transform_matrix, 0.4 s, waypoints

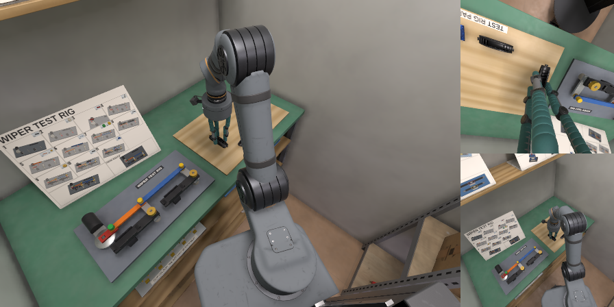R 547 -9 112, 1 0 -100, -100 -1 -1, 32. Camera 10 142 732, 57 -21 -79, -35 -94 0
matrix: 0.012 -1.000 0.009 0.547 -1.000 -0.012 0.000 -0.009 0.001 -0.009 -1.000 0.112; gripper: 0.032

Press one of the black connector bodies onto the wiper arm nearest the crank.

matrix: 0.490 -0.872 0.001 0.469 -0.872 -0.490 0.001 0.118 0.000 -0.001 -1.000 0.128; gripper: 0.000
